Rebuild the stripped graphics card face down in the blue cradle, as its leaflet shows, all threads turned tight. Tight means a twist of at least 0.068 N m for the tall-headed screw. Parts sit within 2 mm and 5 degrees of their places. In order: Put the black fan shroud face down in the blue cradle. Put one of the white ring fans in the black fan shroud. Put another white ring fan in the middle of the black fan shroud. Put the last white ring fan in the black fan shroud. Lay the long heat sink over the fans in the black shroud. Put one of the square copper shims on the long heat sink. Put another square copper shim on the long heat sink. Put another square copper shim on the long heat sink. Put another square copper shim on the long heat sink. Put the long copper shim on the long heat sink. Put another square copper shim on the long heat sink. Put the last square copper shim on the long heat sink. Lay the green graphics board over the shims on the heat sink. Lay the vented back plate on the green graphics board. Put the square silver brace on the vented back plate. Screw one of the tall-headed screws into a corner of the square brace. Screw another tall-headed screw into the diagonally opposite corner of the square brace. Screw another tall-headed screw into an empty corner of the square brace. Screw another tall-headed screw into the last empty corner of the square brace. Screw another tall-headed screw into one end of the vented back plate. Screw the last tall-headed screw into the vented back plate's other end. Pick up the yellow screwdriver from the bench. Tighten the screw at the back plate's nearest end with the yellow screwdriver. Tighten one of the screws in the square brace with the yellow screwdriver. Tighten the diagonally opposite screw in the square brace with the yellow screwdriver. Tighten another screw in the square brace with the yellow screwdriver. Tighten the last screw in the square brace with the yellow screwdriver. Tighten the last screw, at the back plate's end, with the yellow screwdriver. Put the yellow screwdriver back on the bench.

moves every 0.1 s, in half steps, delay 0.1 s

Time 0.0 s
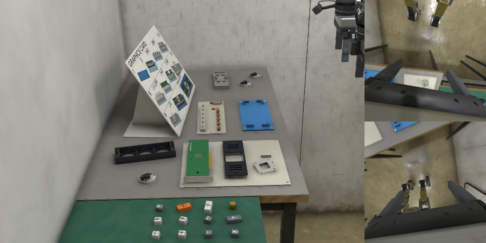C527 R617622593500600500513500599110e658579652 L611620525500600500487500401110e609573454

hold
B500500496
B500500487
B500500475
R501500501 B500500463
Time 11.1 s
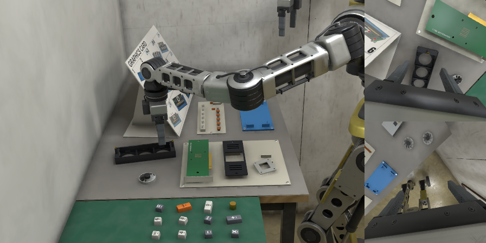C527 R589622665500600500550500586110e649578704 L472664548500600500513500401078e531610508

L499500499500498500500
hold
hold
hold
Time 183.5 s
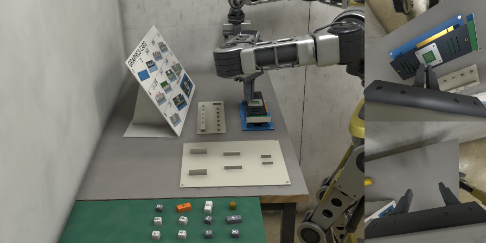C527 R544651693500600500600500497067e616590694 L546665609499600500426500433007e525603541

L500498500500602500500
L500500500500562500500
L500498500500522500500
hold
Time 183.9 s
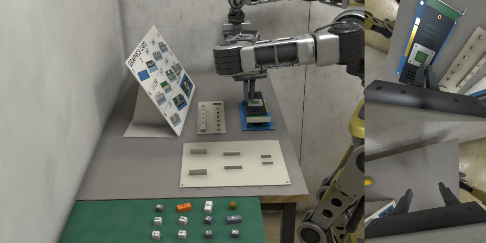C527 R544651693500600500600500497067e616590694 L546665609499600500401499485007e525601541

hold
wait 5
L500498500500500500510
L500498500500500500506
L500498500
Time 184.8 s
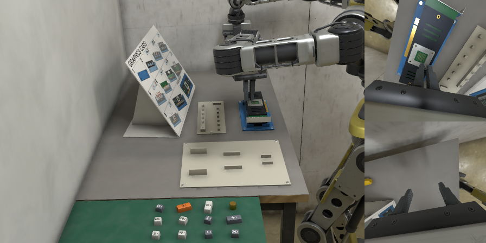C527 R544651693500600500600500497067e616590694 L546665609499600500401499486017e525601541

hold
L500500500500476500500e500494503
L500500500500432500500
L500500500500402500500
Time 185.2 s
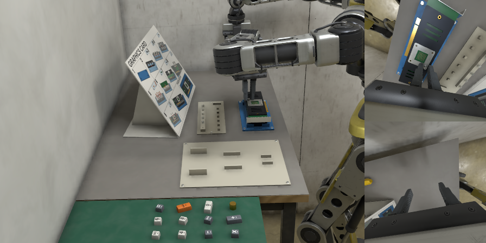C527 R544651693500600500600500497067e616590694 L546664609499600500401499483013e525600541

L500500500501392499500
L500500500501390499500
L500500500500390500500
L500500500500390500500
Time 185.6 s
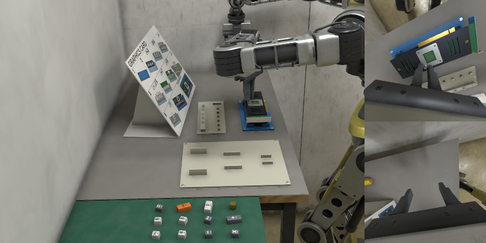C527 R544651693500600500600500497067e616590694 L546664609499600500437500422013e525602541

L500500500500392500500
L500500500500392500500
L500502500501390501500
L500500500503390500500
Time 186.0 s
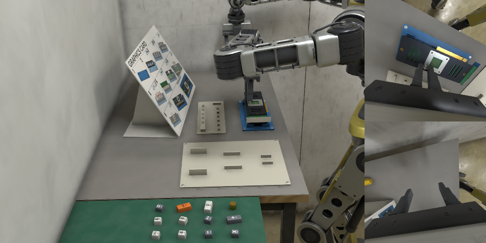C527 R544651693500600500600500497067e616590694 L546664609499600499524500403013e525605541

L501500499501392499500e500504497
L500500500500392500500
L499500501500390500500
L500500500500390500500
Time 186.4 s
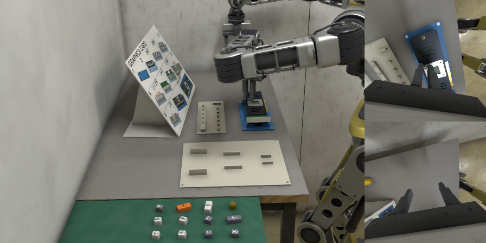C527 R544651693500600500600500497067e616590694 L546664609500600500582500443013e526606541

L500500500501390501500
L500500500501392501500
L500500500501392499500
L500500500501390499500
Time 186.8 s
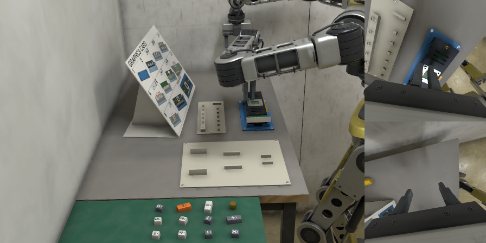C527 R544651693500600500600500497067e616590694 L546664609499600500598501522013e526609540

L500500500500390500500
L500500500500392500500
L500500500500392500500
L500500500500390500500
